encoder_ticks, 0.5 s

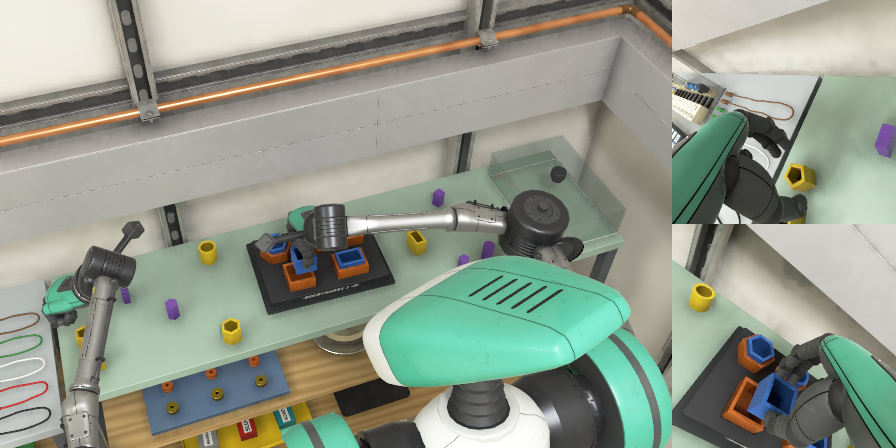R joints 111 12 -85 92 -126 89 -99, 587 72 914, 9 0 -100, 100 -5 9, 33, tips 15 22 124, 23 70 125, 6 70 125, -10 43 56, -22 42 50. L joints 97 71 -71 94 53 -88 70, 598 470 889, 0 0 -100, -63 -78 0, 51, tips 15 -14 125, 24 -79 126, 6 -79 126, -10 -40 66, -21 -38 59. Torso joints 133. Base. Camera -303 346 1975, 64 -24 -73, -36 -93 0
3314,2188,1079,3092,611,3065,921,33,15,22,124,23,70,125,6,70,125,-10,43,56,-22,42,50,3149,2859,1243,3114,2646,1045,2841,51,15,-14,125,24,-79,126,6,-79,126,-10,-40,66,-21,-38,59,133,0,0,2048

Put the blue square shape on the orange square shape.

3312,2163,1074,3070,606,3064,930,19,17,50,115,22,56,121,6,55,120,-10,42,56,-21,41,51,3139,2871,1242,3111,2645,1064,2838,51,15,-13,125,24,-79,126,6,-79,126,-10,-40,65,-21,-39,59,133,0,0,2048
